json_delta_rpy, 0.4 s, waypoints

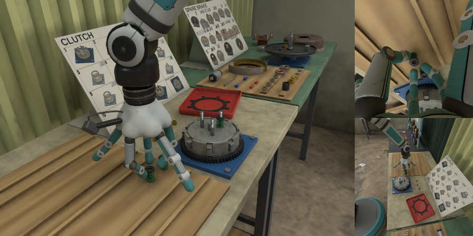R 635 152 46, 0 -1 -100, 0 -100 1, 31, tips 0 -23 147, 111 -36 131, 14 19 147, -14 19 146, -112 -36 130. Camera 332 532 398, 46 -76 -45, -87 -49 -6

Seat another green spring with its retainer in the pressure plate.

{"arm": {"position": {"x": 0.3, "y": 0.0, "z": -15.9}, "rotation": {"roll": 0.3, "pitch": -0.3, "yaw": 0.0}, "grip": 0.20, "thumb": {"thumb_x": 0.0, "thumb_y": -0.8, "thumb_z": 0.0}, "index": {"index_x": 3.2, "index_y": -1.0, "index_z": -3.3}, "middle": {"middle_x": 0.1, "middle_y": 0.0, "middle_z": 0.0}, "ring": {"ring_x": -0.5, "ring_y": 0.1, "ring_z": 0.0}, "little": {"little_x": -0.1, "little_y": 0.0, "little_z": -0.1}}}
